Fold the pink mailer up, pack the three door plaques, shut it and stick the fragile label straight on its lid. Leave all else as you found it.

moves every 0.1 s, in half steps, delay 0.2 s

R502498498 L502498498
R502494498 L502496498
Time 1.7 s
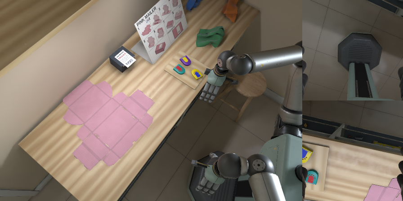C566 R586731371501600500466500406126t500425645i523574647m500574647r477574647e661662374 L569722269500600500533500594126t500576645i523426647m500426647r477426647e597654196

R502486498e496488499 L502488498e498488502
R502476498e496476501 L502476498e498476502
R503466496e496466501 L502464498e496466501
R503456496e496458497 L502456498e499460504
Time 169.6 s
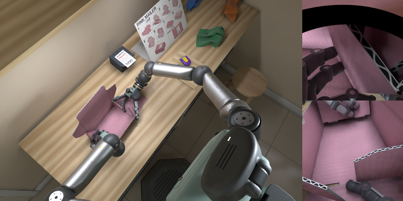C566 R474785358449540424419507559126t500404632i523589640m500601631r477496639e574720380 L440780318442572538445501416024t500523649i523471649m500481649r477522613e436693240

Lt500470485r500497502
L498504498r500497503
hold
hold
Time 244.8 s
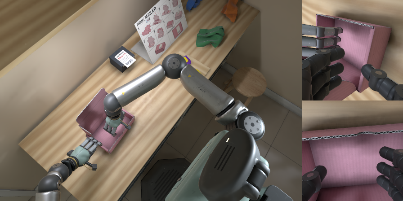C566 R470770333498600498446497416072t500453645i523545647m500542646r477543647e534672364 L444760301541569560472572436024t500522645i523480647m500480646r477478647e437688187

R578484574498500502500e584488557 L494492475489482470500
R571494583e581494548 L494490477489482470500
R570498587498502500500 L492492476489480468500
R576500578498504500500 L492494476489482470500
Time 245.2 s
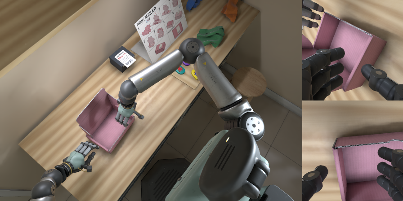C566 R485762344496600496446494416070t500455645i523543647m500543646r477543647e551664376 L442758296548564560498569428024t500522645i523480647m500480646r477480647e438688183

R583500571500506498500 L492494476489482470500
R590500566500510498500 L492494478489482470500
R593500561500512498500e590500522 L490496478489482470500
R595502559502512498500e591500516 L487496480489482470500
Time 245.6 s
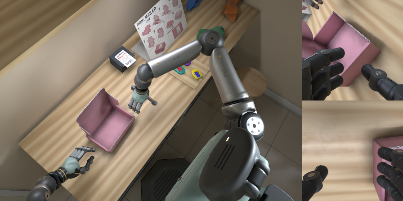C566 R502762362496600495443494418070t500455645i523543647m500543646r477543647e571664385 L440756291553557562525560424024t500522645i523480647m500480646r477480647e439689180

R596502557502510498500e593508512 L485496479487482469500
R596500557502510498500e592510506 L483496479487482469500
R594500557502510498500 L485498481489482470500
R594500557503512496500 L483500481489482470500
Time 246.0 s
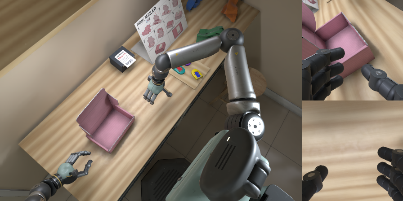C566 R522762374496600496437495423070t500455645i523543647m500543646r477543647e593665389 L436756286557550565547545424024t500522645i523480647m500480646r477480647e441690178

R596500557501512496500 L481500480489480470500
R594500557500510498500 L481500482489482470500
R598502557502512498500 L481500480489482470500
R596500557502512498500 L481500482489482470500
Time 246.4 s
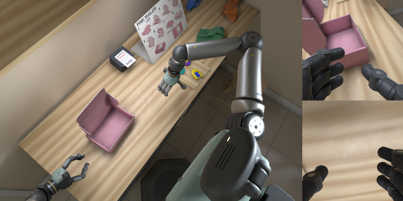C566 R541762387497600497430496428070t500455645i523543647m500543646r477543647e613669388 L432755282558542569566525429024t500522645i523480647m500480646r477480647e442692176

R596500557503510496500 L483500483489482472500
R594500555503510496500 L490498490495488483500
R592500554502512498500e555516473 Le500504498
R577500546502510498500e539504476 L502500498500500500500
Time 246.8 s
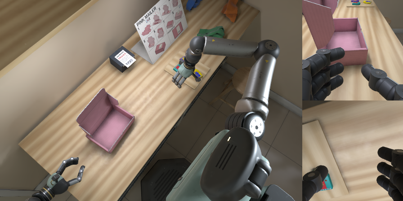C566 R562762400498600498425497434070t500455645i523543647m500543646r477543647e632675383 L428756278557535574578503438024t500522645i523480647m500480646r477480647e443694174

R562498539502508498500e525500482
R544500526e514498488
R522500512500502498500
hold
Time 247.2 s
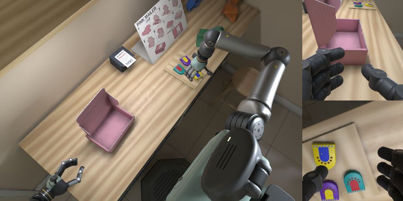C566 R579763410498600499420498440070t500455645i523543647m500543646r477543647e643678378 L428756278557534575579500439024t500522645i523480647m500480646r477480647e443695174

hold
hold
hold
hold
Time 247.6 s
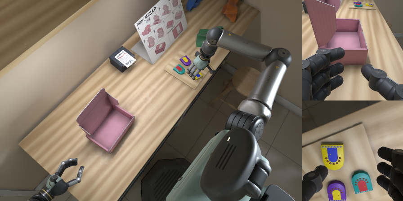C566 R582763412499600499420499441070t500455645i523543647m500543646r477543647e644678377 L427756278557534575579500439024t500522645i523480647m500480646r477480647e443695174

L501496496
hold
hold
hold
R502498498 L502500498
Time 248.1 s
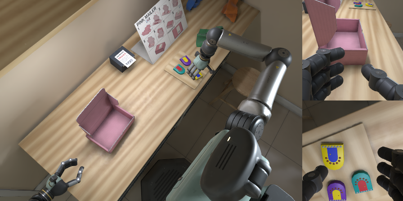C566 R581763412499600499420499441070t500455645i523543647m500543646r477543647e644678377 L427755278557534575579500439024t500522645i523480647m500480646r477480647e443694173

Re498490502 Le497494506
R502500498e498482502 L502500498e496488510
Re495474503 Le494484511
Re493470503 Le494484513
Re493466505 L500500500e495480515
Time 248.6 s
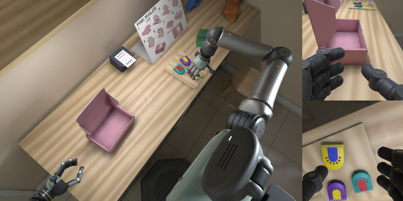C566 R582763412499600499420499441070t500455645i523543647m500543646r477543647e644677377 L427755278557534575579500439024t500522645i523480647m500480646r477480647e443693174

Re491460505 Le495476517
Re491460507 Le495478517
R502498500502500500500e489460506 Le495478517
Re489462506 Le495480515
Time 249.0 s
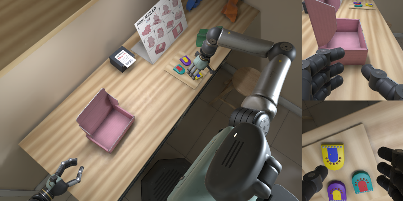C566 R582763412499600499420499441070t500455645i523543647m500543646r477543647e643670378 L427756278557534575579500439024t500522645i523480647m500480646r477480647e442688177

R502498498e489468506 L502498498e496484513
Re491472507 L500496498e498486512
Re491478505 Le498488512
L502498498
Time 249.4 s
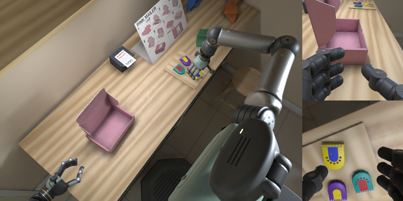C566 R582763412500600500419499441070t500455645i523543647m500543646r477543647e641662379 L427756278557534575579500439024t500522645i523480647m500480646r477480647e441684179

hold
hold
hold
hold
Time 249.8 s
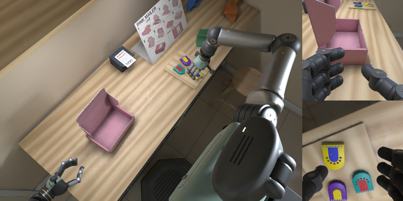C566 R582763412499600500419499441070t500455645i523543647m500543646r477543647e640660379 L428756278557534575579500439024t500522645i523480647m500480646r477480647e441682180

R539496519500510500500 L500498498
R575496535500518498500
R559498524500514500500
R521498508
R502498500500500498500
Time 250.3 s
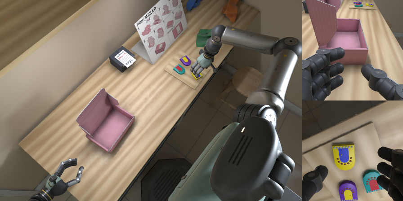C566 R589763416500600500416500446070t500455645i523543647m500543646r477543647e645663377 L427756278557534575579500439024t500522645i523480647m500480646r477480647e441682180

hold
R500498498
R502504500
R494536513500498500500
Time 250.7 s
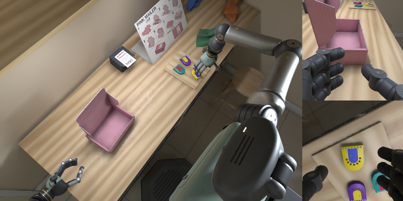C566 R592763417500600500415500448070t500455645i523543647m500543646r477543647e646664376 L427756278557534575579500439024t500522645i523480647m500480646r477480647e441682180

R484572524500496500500e441486536 Le497502504
R481590525502494500500e435508537
R485590518e444526529
R492568509502498502500e462528518
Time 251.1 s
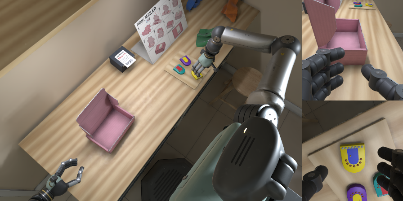C566 R590770420500600499415500447070t500455645i523543647m500543646r477543647e639662380 L428755277557534575579501439024t500522645i523480647m500480646r477480647e441682180

R500548500e481524507
R503526496
hold
hold
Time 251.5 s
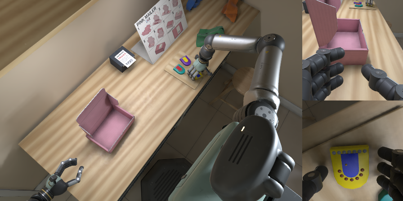C566 R588787423500600499416500445070t500455645i523543647m500543646r477543647e631667384 L427756278557534575579500439024t500522645i523480647m500480646r477480647e441682180

hold
Rt500501500i500498500m500498500r500498500
Rt500505500i500495500m500495500r500495500
Rr500495500
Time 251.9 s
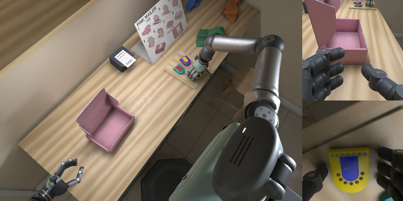C566 R588787423500600500416499445070t500455645i523543646m500543646r477542646e631667384 L427756278557534575579500439024t500522645i523480647m500480646r477480647e441682180

Ri500495500m500495500r500495500
Rt500505499i500495500m500495500r500495500
Ri500495500m500495500r500495500
Rt500505500i500495500m500495500r500495500
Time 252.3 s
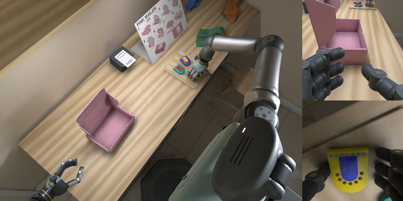C566 R588787423499600500416499445062t500459645i523540646m500539646r477539646e631667384 L427756278557534575579500439024t500522645i523480647m500480646r477480647e441682180

Rt500505500i500495500m500495500r500495500
Rt500505500i500495500m500495500r500495500
Rt500501500i500495500m500495500r500495500
Rt500499500m500500501r500495500
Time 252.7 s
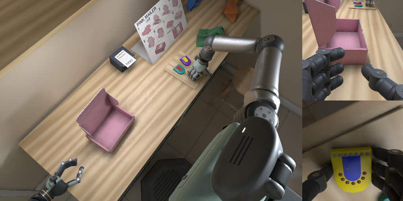C566 R588787423499600500416499445053t500464645i523536646m500534646r477534646e631667384 L427756278557534575579500439024t500522645i523480647m500480646r477480647e441682180

Rt500501500i500500501r500500501
Rt500509499i500498500m500497500r500498500
Rt500517497i500494499m500492499r500494499
R504500499t500521495i500491499m500489498r500491498
R504492499i500490498m500489498r500490498
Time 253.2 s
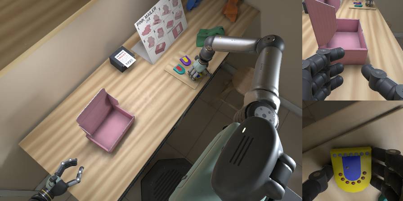C566 R588787423499600500416499445051t500465645i523534647m500534647r477531647e631667384 L427756278557534575579500439024t500522645i523480647m500480646r477480647e441682180

R502482498t500520495i500488498m500487498r500488498
R500460498
R502444498r500488497
R502436498
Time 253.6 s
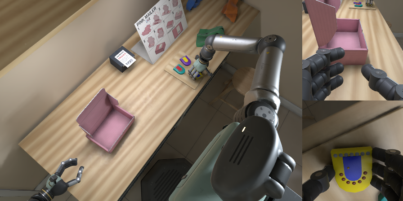C566 R588785423500600500416500445049t500467645i523533646m500533647r477531647e632667384 L427756278557534575579500439024t500522645i523480647m500480646r477480647e441682180

R501440496
R500464498
hold
hold
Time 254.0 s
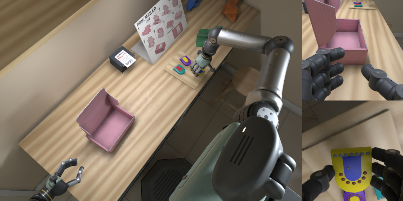C566 R588773423499600500416500445049t500467645i523533646m500533647r477531647e638665381 L427755278557534575579500439024t500522645i523480647m500480646r477480647e441682180

hold
R470472476500496500500
R439450453500490500500
R421452442500488500500
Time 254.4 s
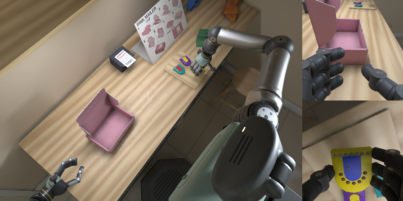C566 R588772422500600500416500445049t500467645i523533647m500533647r477531647e638665381 L427756278557534575579500439024t500522645i523480647m500480646r477480647e441682180

R413468438500488500500
R409484438500488500500
R411494440498488500500
R413498440498490500500
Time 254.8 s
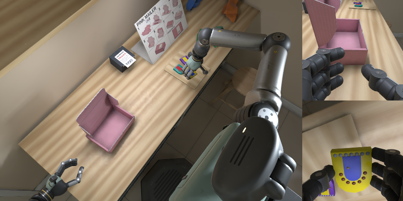C566 R570763410500600501422500438049t500467645i523533647m500533647r477531647e633662383 L427756278557534575579500439024t500522645i523480647m500480646r477480647e441682180

R413498438500490502500
R411496438500488502500
R411496438500488502500e414490518
R411496438500490500500
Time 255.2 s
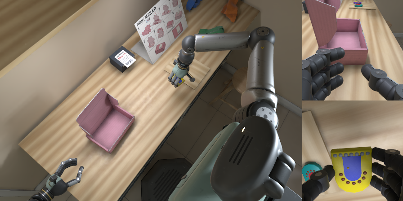C566 R551763397500600500427500432049t500467645i523533647m500533647r477531647e619661388 L427756278557534575579500439024t500522645i523480647m500480646r477480647e441682180

R409496438500488500500
R413498438498488502500
R415498439498490502500
R413496438500490502500e396496488
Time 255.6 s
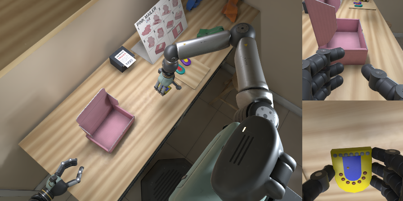C566 R531763384501600500434500425049t500467645i523533647m500533647r477531647e599660391 L427756278557534575579500439024t500522645i523480647m500480646r477480647e441682180

R413496440500488500500
R413494438500488500500
R413496438500488502500
R417498437500490502500
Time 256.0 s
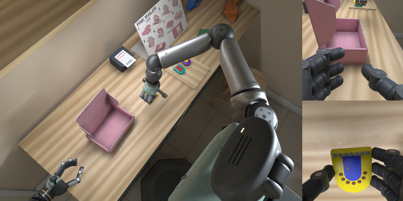C566 R511762371501600500440500420049t500467645i523533647m500533647r477531647e578660389 L427756278557534575579500439024t500522645i523480647m500480646r477480647e441683180

R420498433500490502500
R425498428e412504456
R428498423e413500451
R433500417
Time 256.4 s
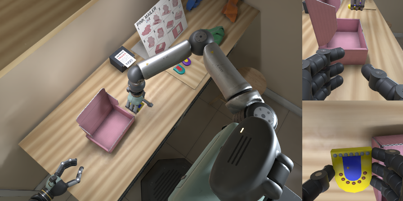C566 R493762357500600500446500416049t500467645i523533647m500533647r477531647e558661382 L427756278557534575579500439024t500522645i523480647m500480646r477480647e441683180

R435502416e419502437
R430506423e417492427
R427514439
R431538452
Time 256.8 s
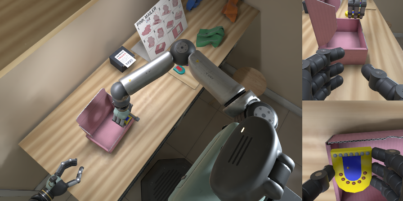C566 R477763339500600500446500416049t500467645i523533647m500533647r477531647e540661370 L427756277557534575579500439024t500522645i523480647m500480646r477480647e441682180

R443564466
R466580486
R490586500
R501572504
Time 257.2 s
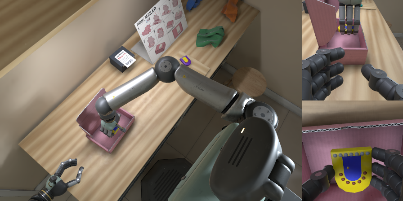C566 R463774329501600500446500416049t500467645i523533647m500533647r477531647e525667355 L427756277557534575579500439024t500522645i523480647m500480646r477480647e441682180

R504550503
R504524501
R504508501
hold
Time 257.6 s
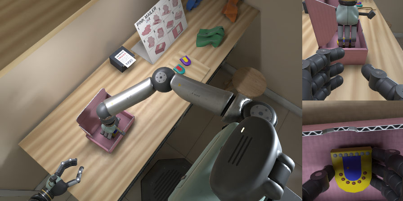C566 R462788330500600500446500416049t500467645i523533647m500533647r477531647e523677349 L427756278557534575579500439024t500522645i523480647m500480646r477480647e441682180

hold
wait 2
R504496501
R504496503
hold
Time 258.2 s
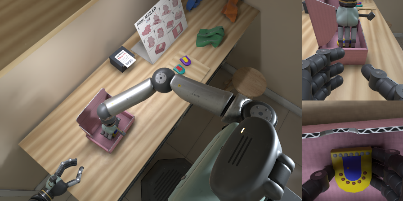C566 R462788330500600500446500416049t500467645i523533647m500533647r477531647e523678349 L427756277557534575579500439024t500522645i523480647m500480646r477480647e441682180

R504498501
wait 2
Rt500510498i500494499m500494499r500494499 Lt500504501i500496500m500496501r500496500
Rt500499500i500499500m500499500r500499500 Lt500507501i500493500m500493501r500493500
Ri500501500m500501500r500501500 Lt500510500i500490500m500490500r500490500
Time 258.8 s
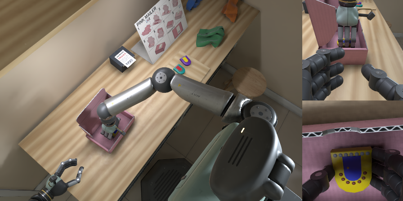C566 R462788330500600500446500416049t500467645i523533647m500533647r477531647e523678350 L427756277557534575579500439024t500522645i523480647m500480646r477480647e441682180

Lt500512500i500489500m500489500r500489500
Rt500501500i500502500m500501500r500501500 Lt500512500i500488500m500489500r500489500
Rt500499500m500502500r500501500 Lt500512500i500488500m500489500r500489500
Rt500496500i500505500m500505500r500506500 Lt500512500i500488500m500488500r500488500
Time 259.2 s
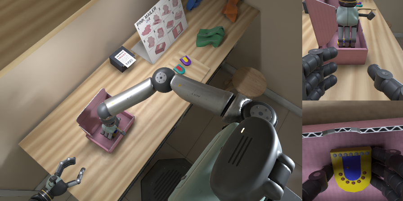C566 R462788330500600500446500416053t500464645i523534647m500534647r477532647e523678350 L427756277557534575579500439046t500532645i523469647m500469647r477469647e441682180

Rt500491500i500508500m500508500r500510500 Lt500513500i500489500m500488500r500488500
Rm500507500r500510500 Lt500513500i500489500m500488500r500488500
Rr500506500 Lt500513499i500489499m500488499r500488499
Lt500512499i500488499m500489499r500489499
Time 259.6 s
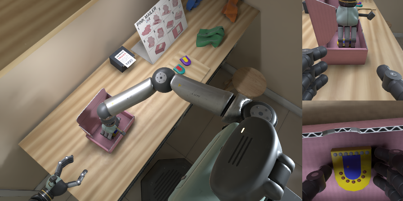C566 R462788330500600500446500416063t500459645i523540647m500540647r477539647e523678350 L427756277557534575579500439074t500546646i523455647m500454647r477455647e441682180

Lt500513500i500488500m500489500r500489500
Lt500513500i500488500m500489500r500489500
Lt500511500i500490500m500490500r500490500
hold
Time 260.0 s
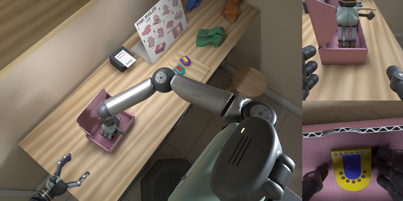C566 R462788330500600500446500416070t500455645i523543647m500542647r477543647e523678350 L427756277557534575579500439103t500561645i523440647m500440647r477440647e441682180

Lt500504500
hold
Lt500501500
hold
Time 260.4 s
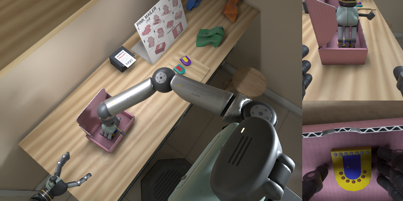C566 R462788330500600500446500416070t500455645i523543647m500543647r477543647e523678350 L427756277557534575579500439119t500569645i523432647m500432647r477432647e441682180

hold
R504492501
R504480501
R504456499
R507422497
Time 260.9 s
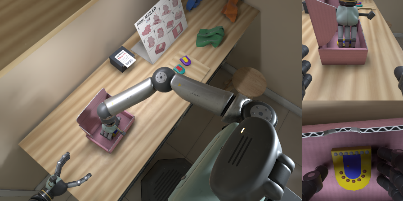C566 R462787330500600500446500416070t500455645i523543647m500543647r477543647e524678350 L427756277557534575579500439120t500570645i523432647m500432647r477432647e441682180

R522408504
R544416514
R564438529
R579460546
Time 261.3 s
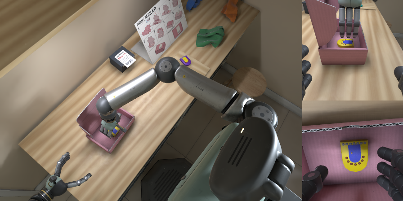C566 R465771331499600500446500416070t500455645i523543647m500543647r477543647e526669356 L427756277557534575579500439120t500570645i523432647m500432647r477432647e441682180

R581480561
R572488575e567482558
R565494580e566482550
R567496585
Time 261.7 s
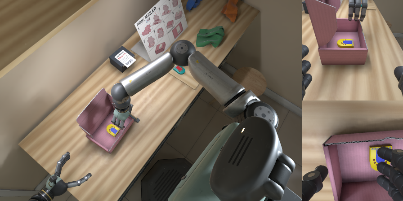C566 R481763342499600500446500416070t500455645i523543647m500543647r477543647e540663370 L427756278557534575579500439120t500570645i523432647m500432647r477432647e441682180

R567496581
R570494579500502498500
R574498576500504498500
R577498574500506500500e576490529
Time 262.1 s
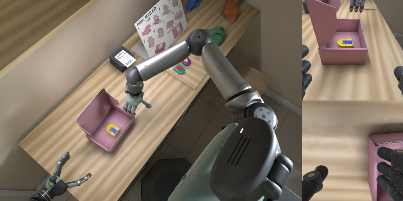C566 R495763359500600500446500416070t500455645i523543647m500543647r477543647e556660381 L427756277557534575579500439120t500570645i523432647m500432647r477432647e441683180

R578498574500506500500
R578498574500506500500
R581502573
R577500570502504500500
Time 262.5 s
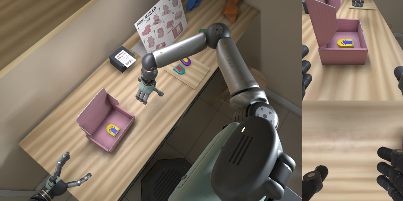C566 R511762376500600499443499418070t500455645i523543647m500543647r477543647e574658388 L427756277557534575579500439120t500570645i523432647m500432647r477432647e441682180

R579498572502506500500
R579498572500506498500e566494503
R579498572500506498500e561496500
R575498570500506500500e557498498
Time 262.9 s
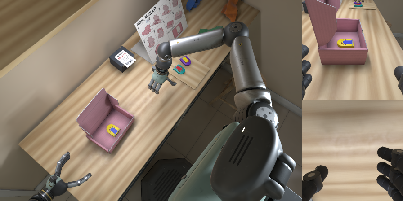C566 R528762391500600500440500420070t500455645i523543647m500543647r477543647e592658391 L427756278557534575579500439120t500570645i523432647m500432647r477432647e441682180

R579500572500506500500
R579500570500506500500
R581498573502506500500
R577498570502506500500
